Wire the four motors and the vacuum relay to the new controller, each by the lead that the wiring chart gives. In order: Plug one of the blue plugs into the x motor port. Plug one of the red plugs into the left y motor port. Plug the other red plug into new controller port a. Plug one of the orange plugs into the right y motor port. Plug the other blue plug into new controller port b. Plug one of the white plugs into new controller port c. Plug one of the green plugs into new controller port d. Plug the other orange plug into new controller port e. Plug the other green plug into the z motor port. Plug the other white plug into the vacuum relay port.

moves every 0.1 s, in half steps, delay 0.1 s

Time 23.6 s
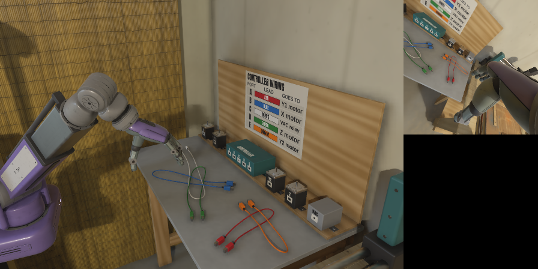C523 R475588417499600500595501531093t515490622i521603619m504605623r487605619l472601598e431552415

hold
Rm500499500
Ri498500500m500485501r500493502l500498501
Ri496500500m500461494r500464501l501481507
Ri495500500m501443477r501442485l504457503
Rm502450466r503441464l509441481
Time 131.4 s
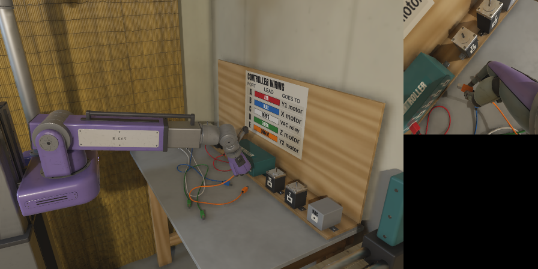C523 R542654520493556583548575453000t515540622i516563622m507533570r492529564l483531557e504603488

R523510420542522541500
R527518419544520542500
R531526424545518539500
R541538446541512534500
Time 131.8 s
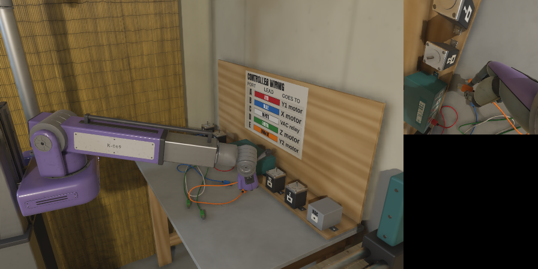C523 R547656506494529596519594473000t515540622i516563622m507533570r492529564l483531557e514609470

R549546470533504529500t503517493i503484496
R540538493521500518500t502511496i502490498r500500498l501500500
R522522503509500507500t502513495i502487497
R508508504t502512496i501490498
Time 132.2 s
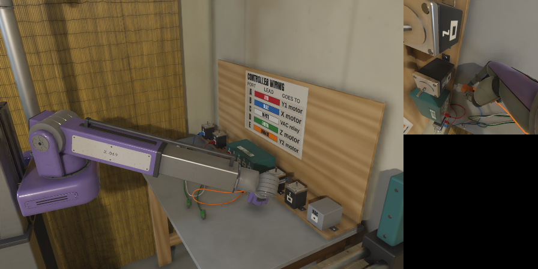C523 R556664501495507600501600493000t515539622i516563622m507533570r492529564l483531556e529624456

Rt502510496i501492498
hold
hold
Ri500492498l500500501
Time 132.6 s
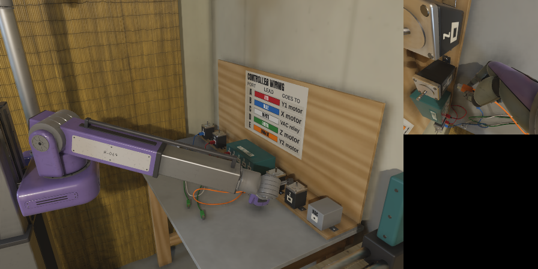C523 R556664502495507600501600493000t515539622i516563622m507532570r492529564l483531556e531626457

hold
hold
R500500500
R513506506503500503500
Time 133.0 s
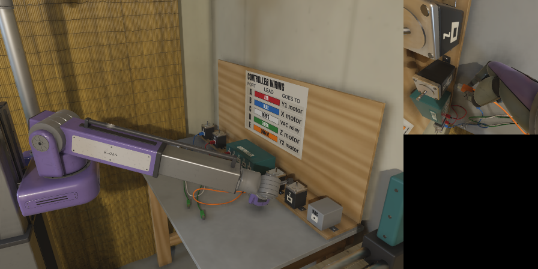C523 R556664502495507600501600493000t515539622i516563622m507532570r492529564l483531556e531626457

R525512510506500506500
R525508512
R518502511
R513496508500500500500
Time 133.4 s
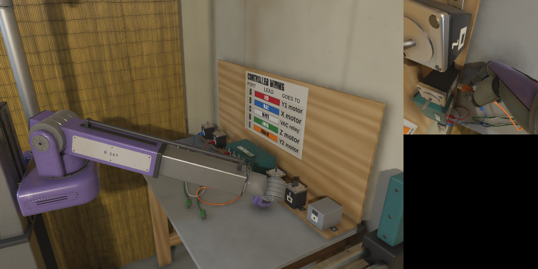C523 R561666504495504600498600496000t515539622i516563622m507532570r492529564l483531556e536629457

R513496506
R508496504
hold
R501498502t503512495i501490498r500500499l501500501
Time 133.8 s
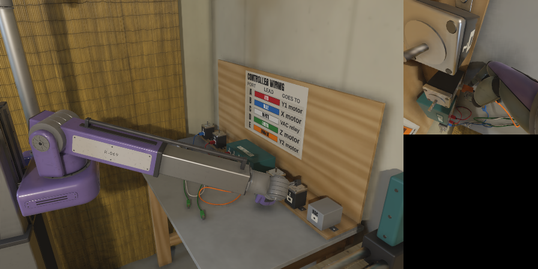C523 R563666505494504600498600496000t514539622i516563622m507532570r492529564l483531556e539629458

Rt504514494i502488497
Rt504516493i502486496
Rt504517493i503483496
Rt505522490i504477493m500500501
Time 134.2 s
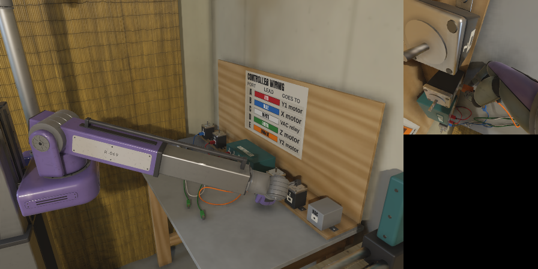C523 R563666505494504600498600496000t514540622i516564622m507532570r492529564l483531556e539629459

R501496502t507532481i507465485l501500502
R503494503t508535479i507463483l501500501
R504492505t508535478i507462482
R506492506m500500499
R508492506t507535478
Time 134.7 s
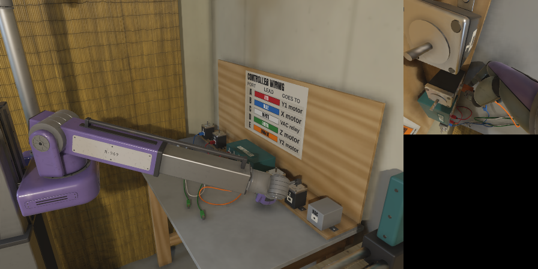C523 R563666505494504600498600496000t515541622i516563622m507533571r492529564l483531557e539628459

R511492507
R516492509
R518494511t507533480
R517494511
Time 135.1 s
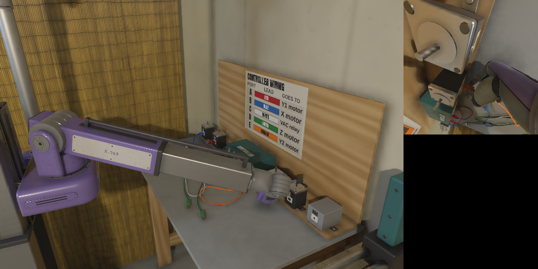C523 R565665506494504600497600495000t514543621i515565623m507533570r492529564l483531557e541628460

R511494509t507532479
hold
hold
R501496504
R496498501
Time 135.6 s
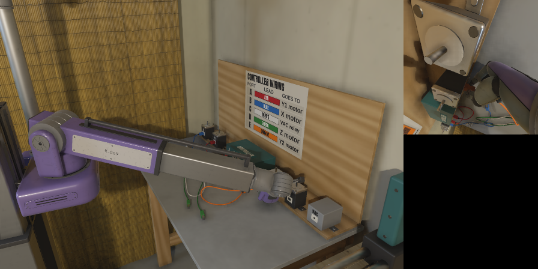C523 R566665506494504600497600495000t512544620i515566623m507533570r492529564l483531557e542627460

R496498499
R496498499
R496498499
hold
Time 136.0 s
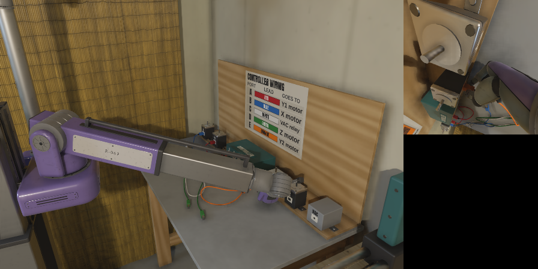C523 R565665506495504600498600496000t513543620i515565623m507533570r492529564l483531557e541628460

hold
R496498501t503518491i503479494r500500499
R499498503t500501500i500501500r500500499l500500499
R499500503t500499500r499500500l499500500
R498502501r499500500l500500501
R499502492t500500499i499500500r500500501l501500501
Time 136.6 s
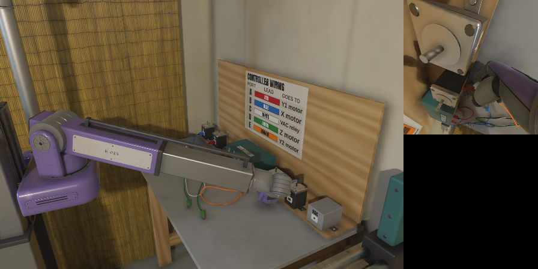C523 R565665506495504600498600496000t513541621i515567623m507533570r492529564l483531556e541628460

R500500481t500500499i500501500r501500500l501500500
R501492466t500497499i500505500m500500501l501500501
R500480456498500501500t501490500i500505500m500500503r500500504l500500502
R496450470491502505500t502488501m499502511r499502510l500500508
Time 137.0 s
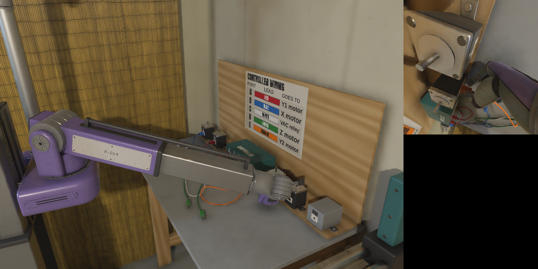C523 R566665503495504600498600496000t513539621i515569623m507533570r493529565l483531557e541628457

R487428494481504513500t501491501i500501500m499501507l500500506
R462440524464506525500i500498500m499503510r499502508l500501509
R439468544450510534500i500497500m500502507l499502507
R433486551444514534500m500502507l499502506
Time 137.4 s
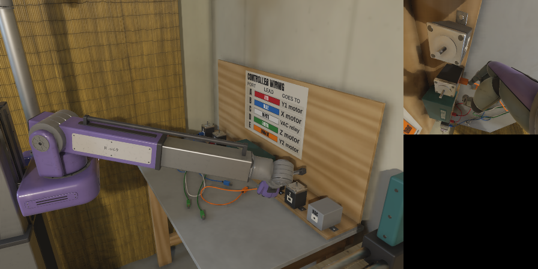C523 R562655500496518598488598482011t515528621i515572623m506534580r492530575l483531565e540613459

R437494549441516531500i500497500m500501503
R440494548438518528500m500501502
R442490547435520520500
R442488547435522514500
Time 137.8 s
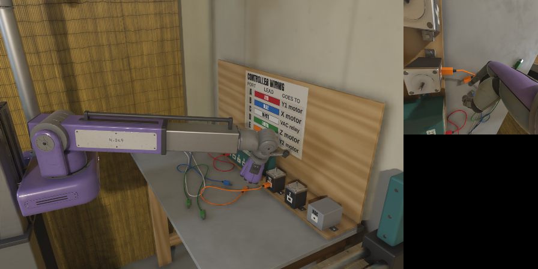C523 R548654511500561579461572443010t515527622i515568623m506536586r491531578l482533570e530598490

R444490547433522508500
R444496547432522500500
R443502549432522494500
R442512552435522489500
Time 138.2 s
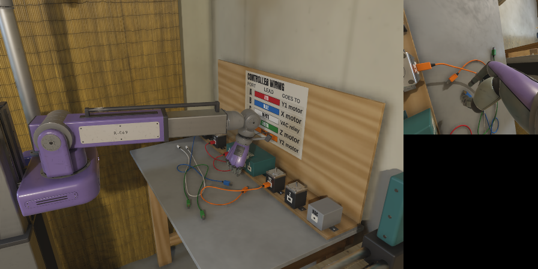C523 R538654518506589546449542425010t515527622i515568623m506536587r491531578l482533570e522595511

R444524551436520486500
R449538543442514484500
R459544533451510485500
R473538520464508489500
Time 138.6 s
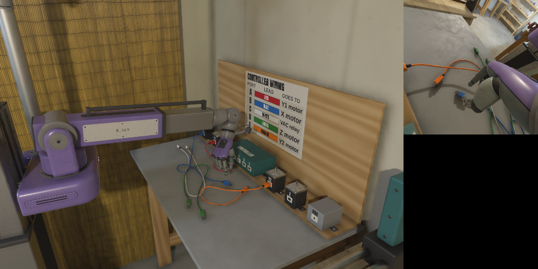C523 R527659526520598500441512421010t515527622i515568623m506536587r491531578l482533570e509604539

R488526508479506495500
R496512501491502499500
hold
R497498497500500500500
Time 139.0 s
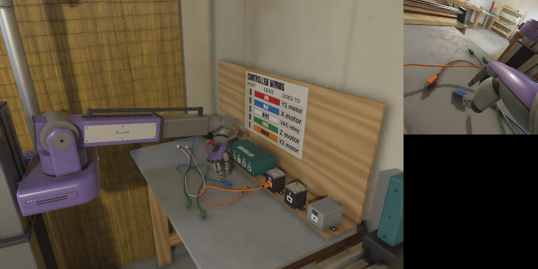C523 R523665529525595481438501422010t515527622i515568623m506536587r491531578l482533570e505613549

R499498496
hold
hold
hold
R505512496500492500500
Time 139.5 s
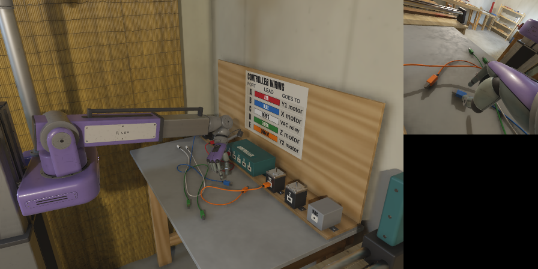C523 R523665529525595481438501422010t515527622i515568623m506536587r491531578l482533570e505613549

R511526494500486500500
R508532493
R502528493502496499500
R499520496
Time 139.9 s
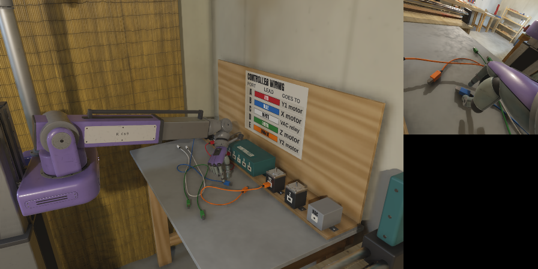C523 R525670528526595483443501418010t515527622i515568623m506536587r491531578l482533570e505618549

R497514499
hold
hold
hold
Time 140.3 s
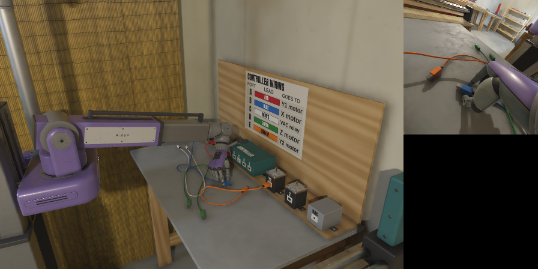C523 R525673528526595483443501418010t515527621i515568623m506536587r491531578l482533570e504620549

Rt500502501i500497500
Rt500504501i500496500
Ri500496499
R499500498t500506500i500496500
Rt500506500i500499500
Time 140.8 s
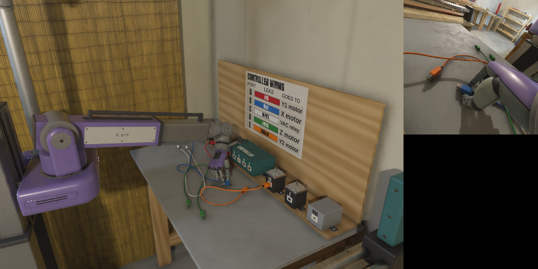C523 R525673528526595484443501418006t515529623i516564622m506536587r491531578l482533570e504620549

Rt500506499i500501500
Rt499506500i500499500
Ri501496499
Ri501495499
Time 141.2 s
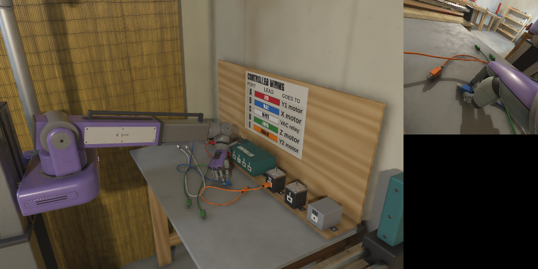C523 R525673528526595484443502418000t516535622i516563622m506536587r491531578l482533570e504620549

Rt500505497
Rt501513494i501489498m500499496r500499497l501499498
Rt502520491i503482495m500498496r500499496l502499496
Rt501513495i502486497m500498496r500499496
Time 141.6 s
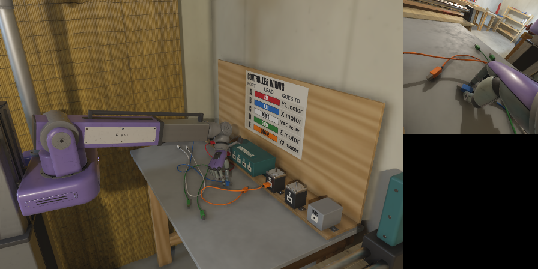C523 R525673528526595484443501418000t516537622i516562622m506536586r491531577l482532569e504620549

Rt501508497i501493498m500498496r500499496l502500496
Rm500498496r500499496l501499496
Rm500499496r500499496l501499496
Rm500499496r500499496l501499496
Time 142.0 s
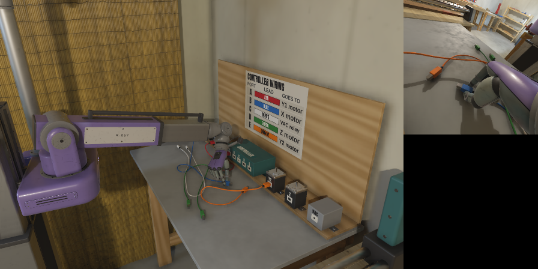C523 R525673528526595483443501418000t516537622i516561622m507533580r492529573l483531564e504620549

Rm500499496r500499496l501500497
Rm500499496r500499496l500500497
Rm500499496r500500496
hold
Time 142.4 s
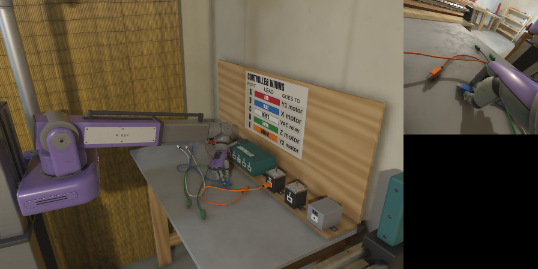C523 R525673528526595483443501418000t516537622i516561622m507532573r492528567l483530558e504620549

R499498498m500500497r500500497l500501499
R499496498
R499488498
R497478499
R497468499m500500499r500501498
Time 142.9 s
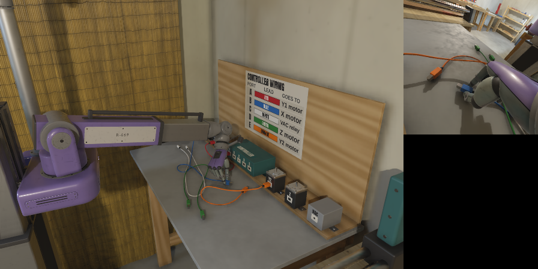C523 R525672528526595484443501418000t516536622i516561622m507532571r492528565l483531557e504620549

R496462501
R498464501
R497472499
R499482496
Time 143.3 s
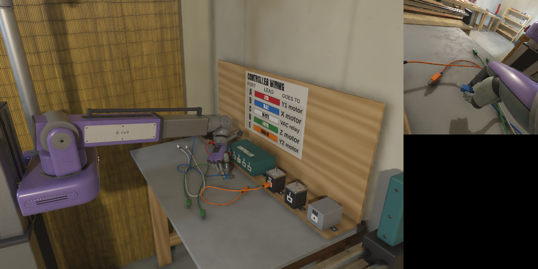C523 R524665529526595484443502418000t516536622i516561622m507532570r492529564l483531557e504614549

hold
hold
hold
R497488503515494506500
R493476511531486510500
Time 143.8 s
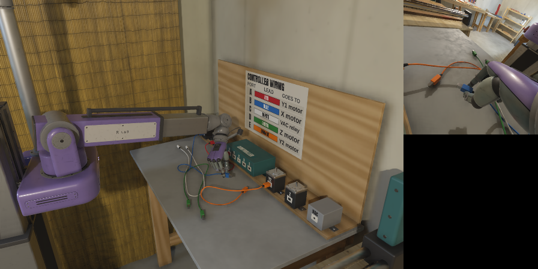C523 R524663528526595484443501418000t516536622i516561622m507532570r492529564l483531557e504612549

R491466518546478512500t502510496i501492498
R493466523555474513500t502509497i501493498
R493472528561470513500t501511496i501491498
R490480531563470510500t501512496i501488497
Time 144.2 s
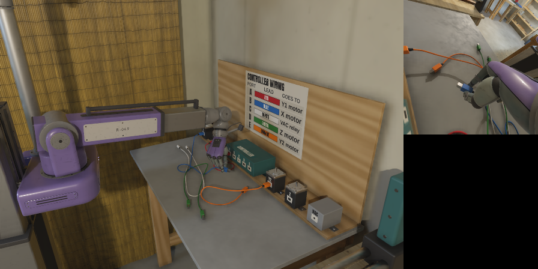C523 R523658533518597516454522414000t516537622i516561622m507532570r492529564l483531557e502601540

R488486532562468508500t501513495i502486496
R490492531561468504500t502515494i502484496
R490498533564468501500t503518493i503482495
R489502536564470497500t503518492
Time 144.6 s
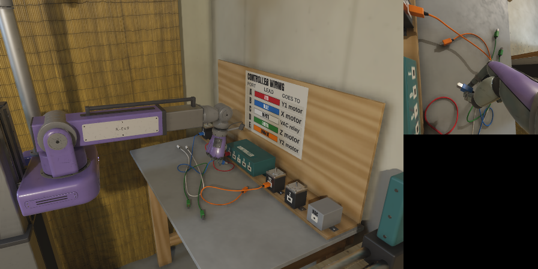C523 R520655542503581558471556423000t516537622i516561622m507532570r492529564l483531557e501595526

R489506536566472494500t503519492
R490510537564474490500
R493518541565478486500
R497528546564482484500
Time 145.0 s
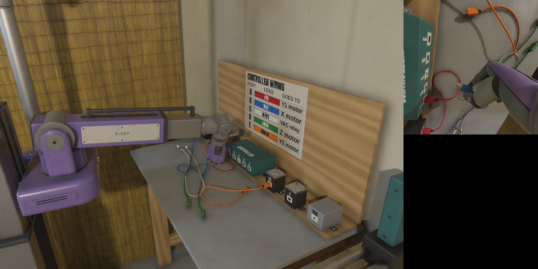C523 R518655552490547587487586452000t516536622i516560622m507532570r492529564l483531557e499603514

R515538543560488484500
R529544536550494485500
R529536522528500490500t501518492i502485495
R520524510
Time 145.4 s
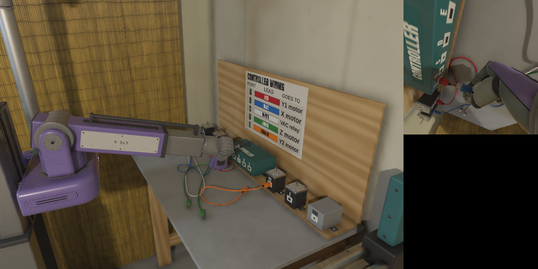C523 R520661562484509598500600491000t516536622i516559622m507532570r492529564l483531557e501621508

R510512503502500499500
R503502501t501514495i501490498
Rt501509497i501495499
hold
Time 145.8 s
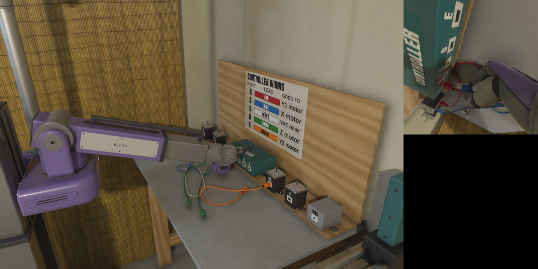C523 R523664564484505599502600495000t516536622i516560622m507532570r492529564l483531557e504626509

hold
R514504504504502499500
R529510509506500500500
R531512510506500500500
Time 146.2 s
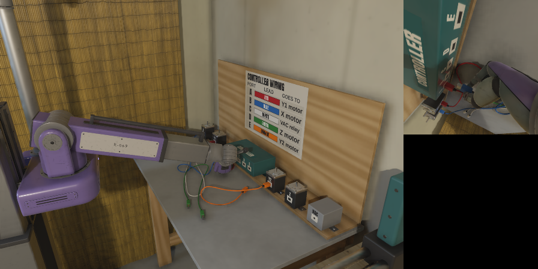C523 R525665564485503599502600497000t516536622i516560622m507532570r492529564l483531557e505626509

R526510508504500501500
R522504507
R517500507
R515496506
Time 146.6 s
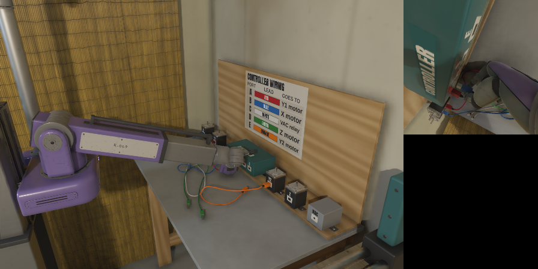C523 R531667567484501599502600500000t516536622i516560622m507532570r492529564l483531557e511630510

R513496506
R508498504
hold
Rt502511496i501491498
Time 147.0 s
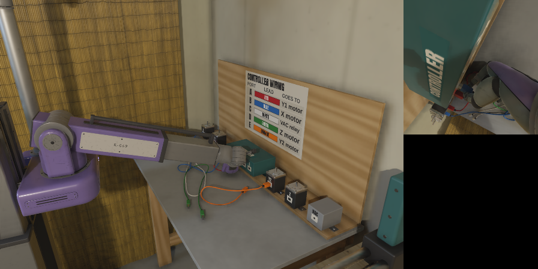C523 R533666568484501599502600499000t515536622i516561622m507532570r492529564l483531557e514630512

Rt502513495i501489497
Rt503515494i502487496
Rt503517493i503485496
Rt504522490i504479493
R502498499t505532482i506467485m500501501l501500501
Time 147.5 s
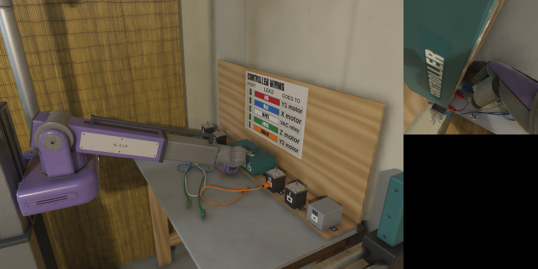C523 R533666568484501599502600499000t516537622i516561622m507532570r492529564l483531557e514630512

R503498501t505534480i505464482
R505496502t505534480i505462481m501500500
R508494504m500500499
R511492507i507463482
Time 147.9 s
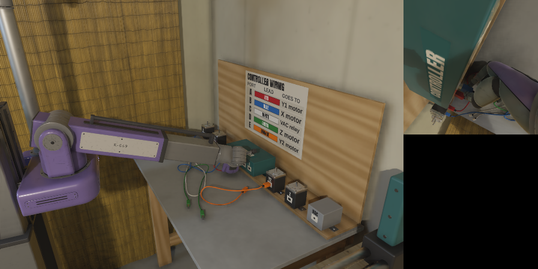C523 R533667568484501599502600499000t515538621i516560622m507533571r492529564l483531557e514630512

R513490508
R515492507
R518492509
R513494508
